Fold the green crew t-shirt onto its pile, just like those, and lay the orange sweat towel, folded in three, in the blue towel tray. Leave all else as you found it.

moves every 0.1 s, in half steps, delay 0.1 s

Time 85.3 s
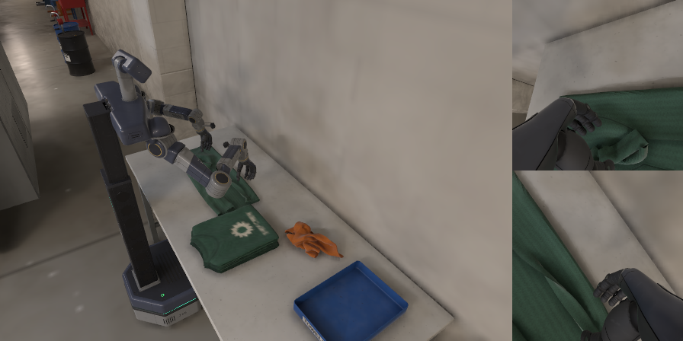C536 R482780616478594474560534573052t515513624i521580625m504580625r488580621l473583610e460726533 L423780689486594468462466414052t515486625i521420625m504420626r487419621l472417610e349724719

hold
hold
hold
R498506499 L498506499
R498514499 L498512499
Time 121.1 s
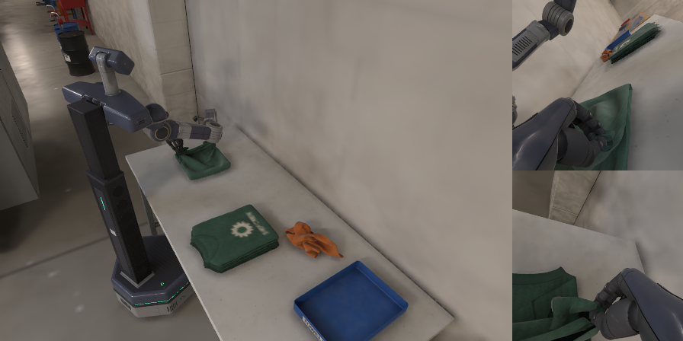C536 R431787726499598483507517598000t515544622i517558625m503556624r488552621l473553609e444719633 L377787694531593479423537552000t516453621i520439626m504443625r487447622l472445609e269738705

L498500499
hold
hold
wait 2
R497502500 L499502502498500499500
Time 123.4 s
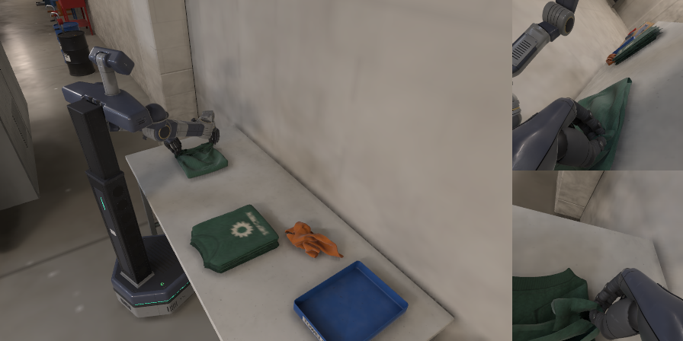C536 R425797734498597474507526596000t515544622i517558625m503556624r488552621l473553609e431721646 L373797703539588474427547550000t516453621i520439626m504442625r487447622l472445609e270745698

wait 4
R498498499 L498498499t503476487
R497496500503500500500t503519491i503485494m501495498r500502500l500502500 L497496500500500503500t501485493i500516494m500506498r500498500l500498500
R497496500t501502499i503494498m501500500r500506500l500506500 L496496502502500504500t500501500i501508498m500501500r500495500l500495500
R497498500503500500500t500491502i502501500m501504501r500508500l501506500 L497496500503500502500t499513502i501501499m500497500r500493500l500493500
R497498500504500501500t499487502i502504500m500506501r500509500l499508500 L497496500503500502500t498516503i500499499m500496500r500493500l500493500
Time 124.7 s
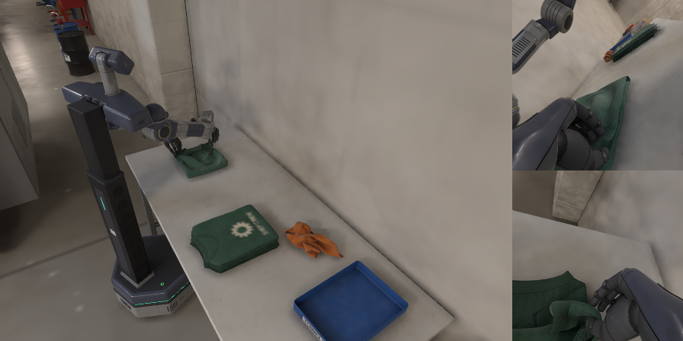C536 R424797735499598479508521597020t515529625i521564625m504564625r488564621l472566609e432722645 L371796704535591476425542551020t515471624i521436625m504436625r487436622l473434609e269742700

R497498500503500500500 L496496502502500504500t500503500i500496500m500496500r500496500l500496500
R497496500504500501500t500495500i500505500m500505500r500505500l500505500 L497496500502500504500t500504500i500495500m500495500r500495500l500495500
R498496499t500497500i500503500r500503500 L497496500503500502500t500504500
R497498500503500500500t500495500i500505500m500505500r500505500l500505500 L497496500503500502500t501505500i500496500m500496500r500495500l500495500
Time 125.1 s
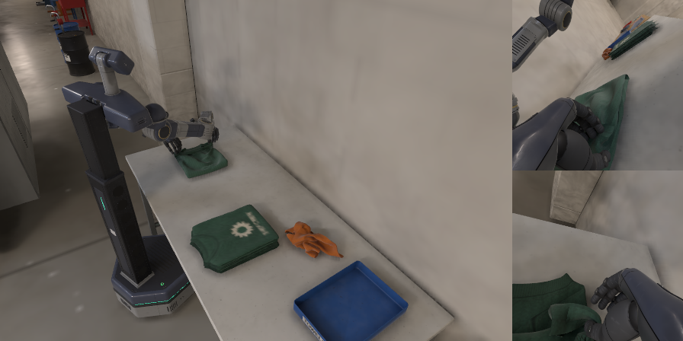C536 R424796736499598481507519598029t515525624i521569625m504569626r488569621l472571609e432722644 L370795705533592478424539552029t514475624i521431625m504431625r487430622l473428609e268741701

R496496502506500499500t500497500i500503500m500503500r500503500l500503500 L496496502503500505500i500496500m500497500
R493494505506498499500t500494500i500505500m500505500r500505500l500505500 L493494505505498507500t500505500i500495500m500495500r500495500l500495500
R491490508507500501500t500497500i500503500m500503500r500503500l500503500e500494503 L490490510505496509500t500504500
R487484510511500499500t500492500i500507500m500508500r500508500l500508500 L486484515507496513500t500507500i500493500m500493500r500493500l500494500
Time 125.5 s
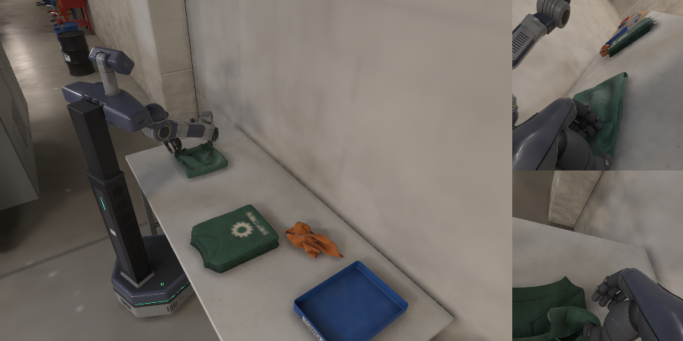C536 R422795738499599485507515599039t515520624i521574625m504574626r487574621l472576609e433722644 L369794707528594481421534551040t515480624i521426625m504425625r487425622l473423609e267738703

R487480510514500498500t500497500i500503500m500503500r500503500l500503500 L487480513510494516500t500504500i500497500m500497500r500497500l500497500
R489474507514498498500t500492500i500507500m500507500r500507500l500506500 L492474507512490517500t500507500i500494500m500494500r500494500l500493500
R496470499511496499500t500495500l500504500 L497470500509486517500l500496500e494450533
R499466494507494501500 L504466495508484516500l500496500
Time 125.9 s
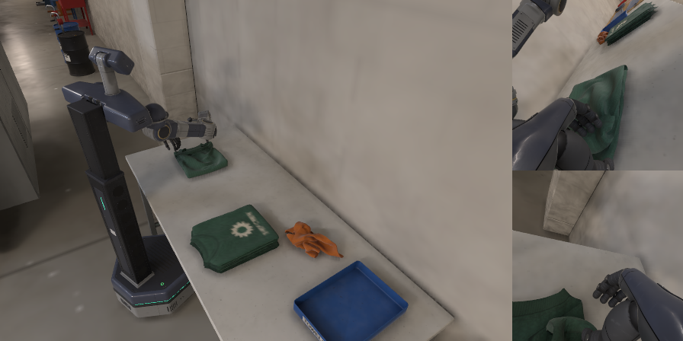C536 R420791741500600494506506600051t515514625i521580625m504580626r487580621l472582610e436721642 L366790709518598489415521549051t515486624i521420625m504420625r487420622l472417609e264729709

R500462490504492501500 L506464492506482515500l500499500
R502458484504492501500 L511462486507480513500
R503456477504492501500 L516458482506480512500
R505458474503492500500e527484475 L520458478504480511500
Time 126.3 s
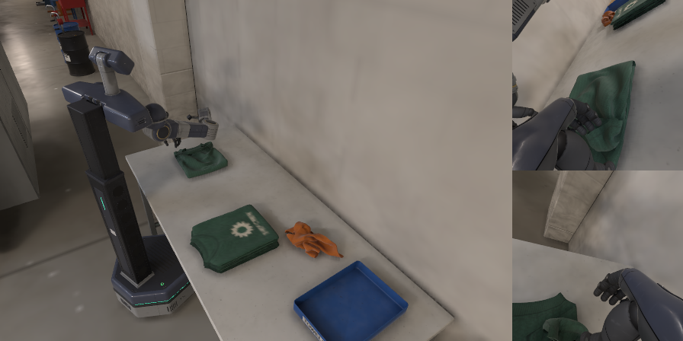C536 R420783738500600498501502600055t515512625i521582625m504582626r487583621l472585610e441719637 L368782708508600496408509537055t515489624i521418625m504418625r487418622l472415609e266718716

R508460473503492500500e526482477 L521460476504482511500
R508466473502494501500 L520466478504486508500
R507472478502496501500 L518474481502490507500
R503484487 L510486487502494504500e520488513
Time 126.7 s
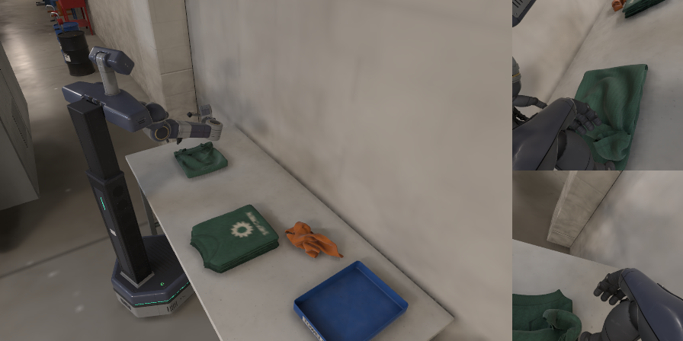C536 R422775733500600500495500600056t515512625i521582625m504582626r487583621l472585610e446716632 L372775704501600500403501526055t515489624i521418625m504418625r487418622l472415609e271711722

R499494494 Le508492506
hold
hold
R502500491503500500500 L505500494500504503500
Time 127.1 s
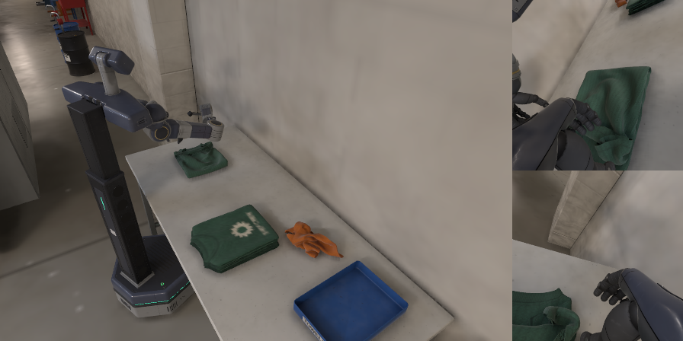C536 R422774733500600500495500600056t515512625i521582625m504582626r487583621l472585610e446716631 L373774703500600500403500524055t515489624i521418625m504418625r487418622l472415609e272710723

R507500485506498499500 L511500489502508507500
R510504477510498500500 L518502484504512508500
R511506473513498503500 L522506482505516509500
R509512472513498503500 L523512480507520513500
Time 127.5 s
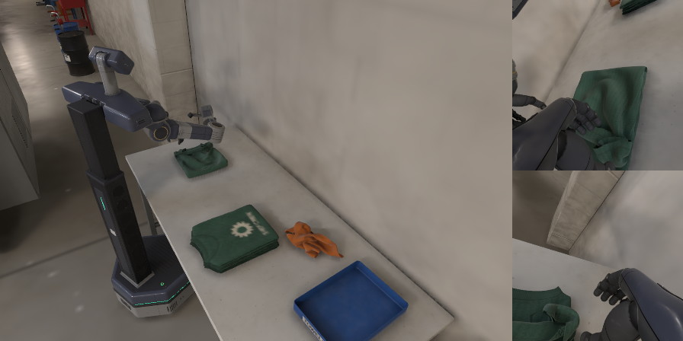C536 R424774730500600506494494600056t515512625i521582625m504582626r487583621l472585610e449719624 L376774701495600502405495531055t515489624i521418625m504418625r487418622l472415609e281709726

R509516472514498501500 L523516480506520515500
R508520473516496500500 L522518482506520515500
R506522477517496501500 L518520484507520513500
R503524480516498502500e500526462 L517524485507520513500
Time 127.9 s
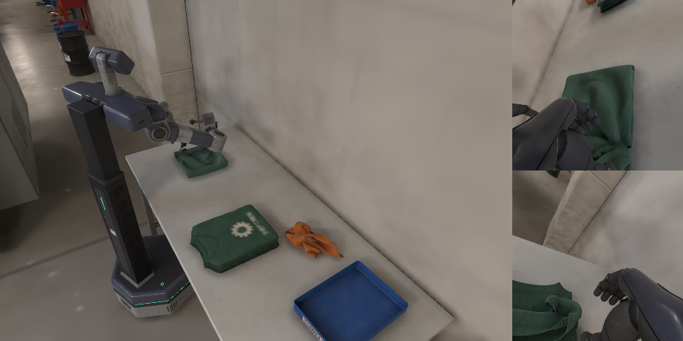C536 R426779724499598519492481598056t515512625i521582625m504582626r487583621l472585610e450726614 L381779697484598510413481546055t515489624i521418625m504418625r487418622l472415609e295708730

R502528481514498501500e496524466 L515528487507520513500e562496505
R502532484514496501500 L513532490506518512500e556502500
R503538487512496501500 L511536493505516509500e548508497
R501544488510498500500 L509542495507514508500
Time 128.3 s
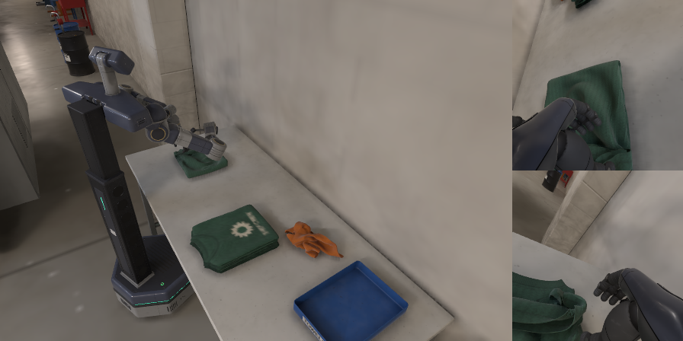C536 R427785722497596528490472595056t515512625i521582625m504582626r487583621l472585610e449732607 L383785695477596516422472556055t515489624i521418625m504418625r487418622l472415609e307708730

R500546490509500502500 L507546495505512507500
R499542494507498501500 L504542495505510504500
R500534497 L501532498503508502500
R495518503 L495516506
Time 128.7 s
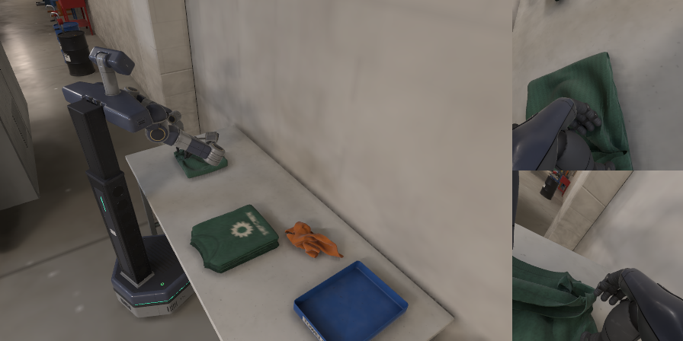C536 R427795720496594534489466593056t515512625i521582625m504582626r487583621l472585610e447735605 L385795695474594522429466562055t515489624i521418625m504418625r487418622l472415609e313712728

R487506513 L490504513
R483498522 L486500522
R479498527 L481500528
R478500531 L477500533e476490504
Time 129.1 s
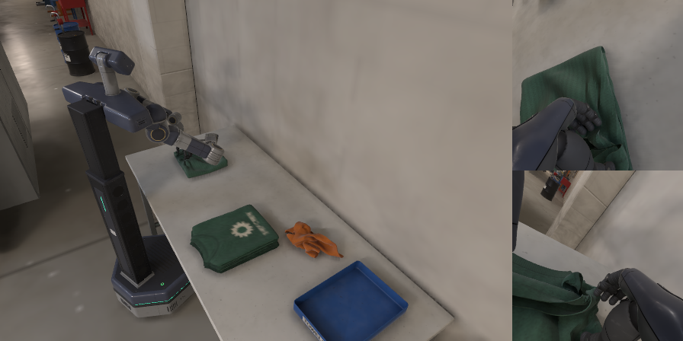C536 R424796725496594534489466593056t515511624i521582625m504582626r487583621l472585610e445737610 L382796700475594522429466562056t515489624i521418625m504418625r487418622l472415609e309712729

R476500534 L477500536e476490504
R477498536 L477500536
R477500536 L477500536
R477498536 L477500536
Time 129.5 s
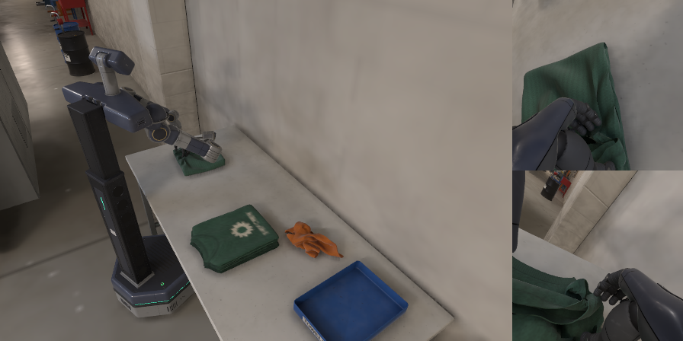C536 R420796733496594533489467594056t515511624i521582625m504582626r487583621l472585610e441737618 L377796708475594522429466562056t515489624i521418625m504418625r487418622l472415609e303711729

R476498534 L477500536
R476498534 L477500536
R476498537503500500500 L476502537
R475500539 L475502539e480494500
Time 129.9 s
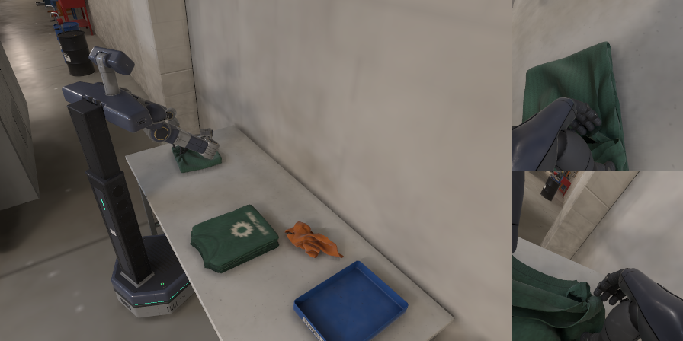C536 R414797741496594534488466593056t515511624i521582625m504582626r487583621l472585610e437737626 L372796716475594522429466562056t515489624i521418625m504418625r487418622l472415609e297711729

R476500537 L476500537m501500500
R477500533 L479500537
R479498530 L481498531
R483488525498500499500 L480488525500496497500
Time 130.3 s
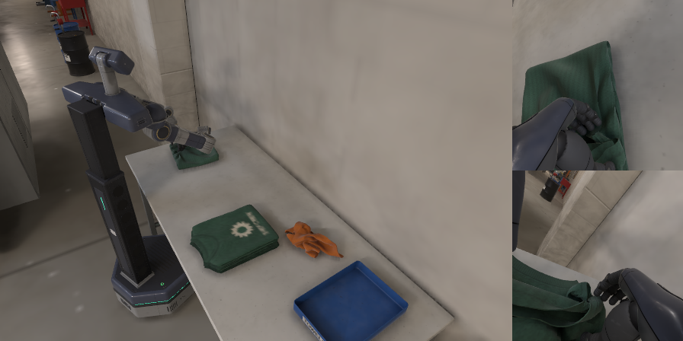C536 R410797749496594534488466593056t515511624i521582625m504582626r487583621l472585610e432735635 L368796723475594522429467562056t515489624i521418625m505418625r487418622l472415609e293711729

R485476519496500499500 L482478519497492495500m500500501
R489464511494500501500e501474521 L487466513493488492500
R493456505494500501500e509472515 L492458507495486491500m499500500
R498456499493500499500e513472510 L497458498495482491500
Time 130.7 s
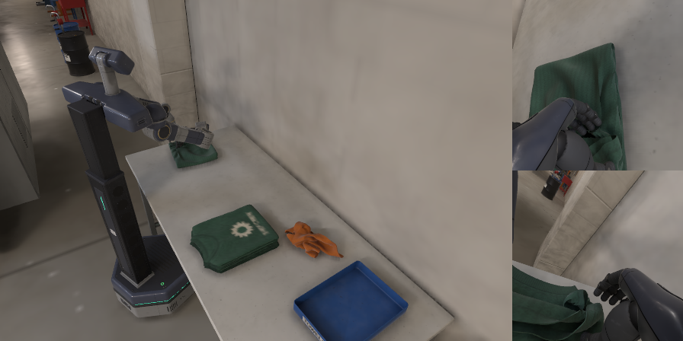C536 R408791753496595531488469594056t515511624i521582625m504582626r487583621l472585610e432730640 L365791728478596517423472558056t515489624i521418625m505417626r487418622l472415609e285709727

R503460492491498498500 L502462491495478491500
R505462487490498497500 L505464487495476491500
R509464482490498497500 L506464482495476491500e478486496
R511464476490498500500 L509466479496478489500
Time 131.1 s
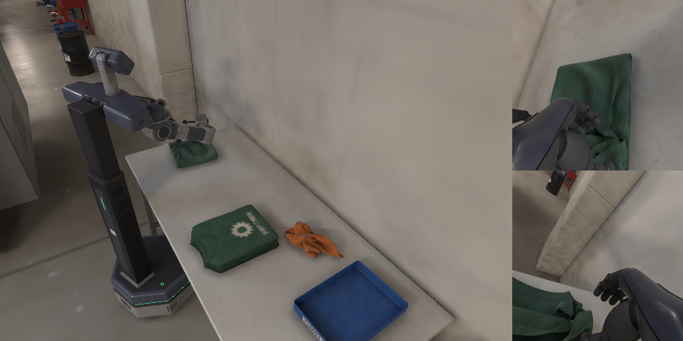C536 R409782751498597523487477596056t515511624i521582625m504582626r487583621l472585610e436724640 L366782725484598509412481543056t515489624i521418625m504418625r487418622l472415609e278707726

R514464473490498500500 L511468473496478489500
R518468471491498498500 L515470468496480492500
R516474470493498499500 L517472468496482492500
R515478471493498499500 L515480471498484493500
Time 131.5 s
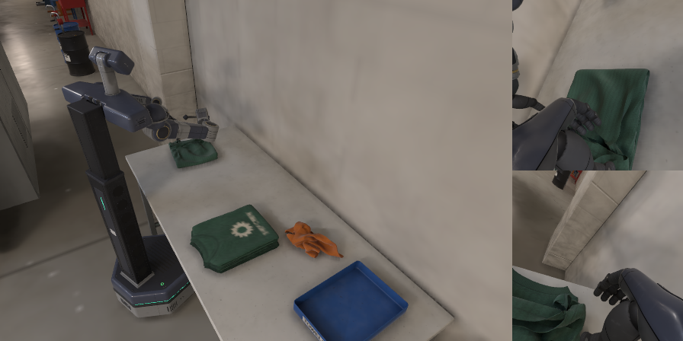C536 R412776745498599516485483598056t515511624i521582625m504582626r487583621l472585610e441721637 L369775719490599504405489530056t515489624i521418625m504418625r487418622l472415609e275705725

R513482477 L511486476497488495500
R507490485497500500500 L507492485
hold
hold
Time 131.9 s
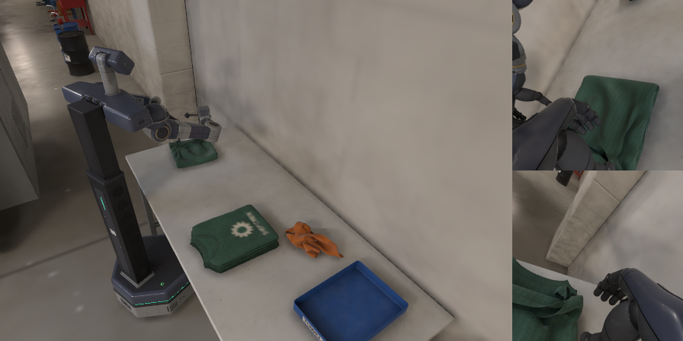C536 R414774742498599514485486598056t515511624i521582625m504582626r487583621l472585610e443720635 L371774716492600502403492525056t515489624i521418625m504418625r487418622l472415609e274705725

hold
R503500492500498500500 L502500491500494500500
R507498485i500501500r500501500l500501500 L504498485501486498500i500499500r500499500e503492502
R508498476500496500500 L509498479502480497500e505490504
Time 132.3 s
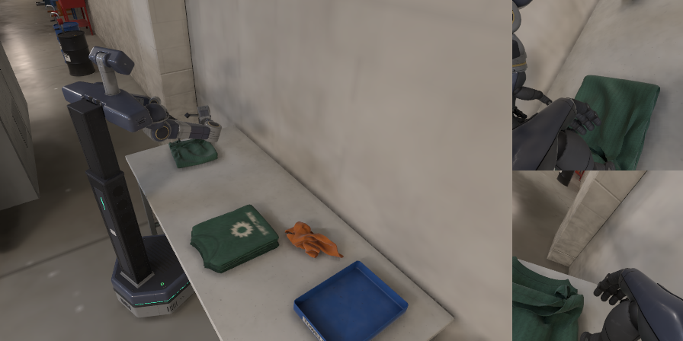C536 R415774740498599514484486598056t515511624i521582625m504582626r487583621l472585610e443720633 L372774715493600502402492518056t515489624i521418625m504418625r487417622l472415609e274704725

R509500472500494500500t500499500m500501500 L511500473502474497500t500501500m500499500l500499500e508496503
R512500469500494500500 L512500469502470497500
R512498466500494500500 L513498467501468496500i500499500r500499500
R513500467500494500500e517500472 L512500469501468496500
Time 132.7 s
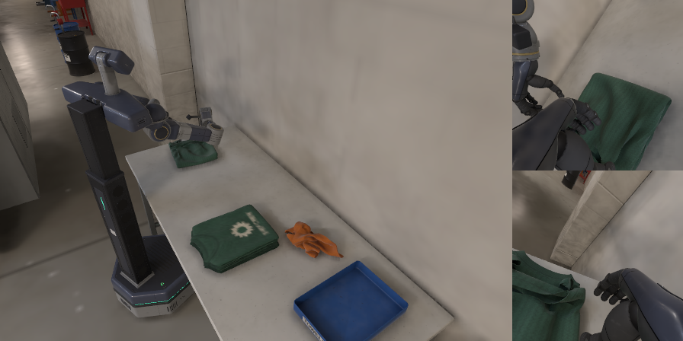C536 R417774735497599514480486597057t515511624i521583625m504583626r487583621l472586610e446721627 L374774709495600501400495498057t515489624i521417625m504417625r487417622l472414609e276706725

R513500467500494500500t500499500i500501500m500501500r500501500l501501500 L512500471501468496500t500501500
R513500467500492500500 L512500471501466496500
R512500466500492500500r500501500 L512500469501466496500i500499500m500499500r500499500l500499500
R512500469500494500500 L512500469501468496500e527550491
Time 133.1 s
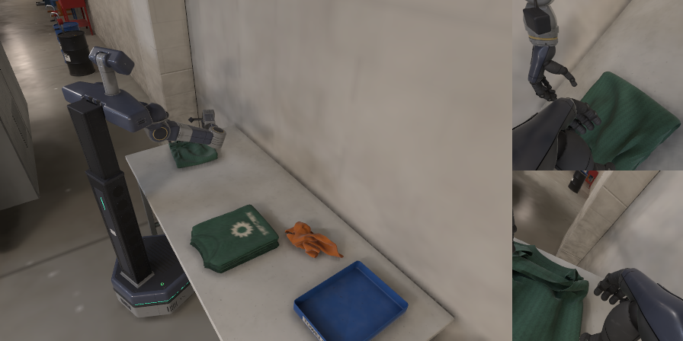C536 R420774728497599514474486596059t515510625i521584625m504584626r487584621l473587610e450722621 L377774703498600501404498473059t515490624i521416625m504417625r487416622l472414609e278718723

R512500469499494502500t500499500i500501500m500501500r500501500 L512500471504468495500t500501500
R512500469500494500500 L511500473502468497500
R510500467500494500500l500501500 L509502472501468496500i500499500m500499500r500499500
R510502467500492500500 L509502472502466494500
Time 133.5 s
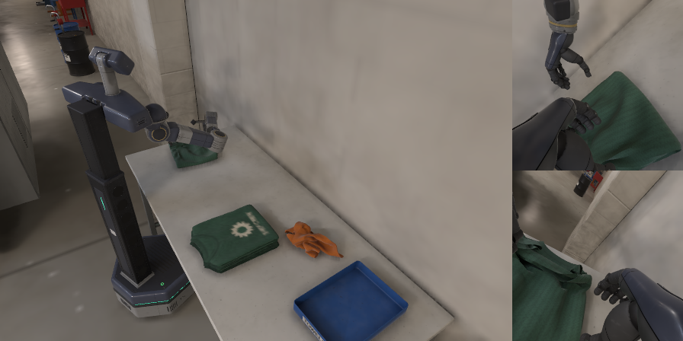C536 R423774720496599514469486594060t514509625i521584625m504585625r487585621l473587610e451723614 L380774697502600502415502448060t515491624i521415625m504416625r487415622l472413609e286729720

R512500469500492500500t501499500i500501500m500501500r500501500 L509500472501466496500t500501500l500499500
R511500470500494500500 L509502472501468496500
R509502469500494500500t500499500e506500477 L509504472502468497500e554536479
R510504467500494500500 L508504473504468498500e560534478
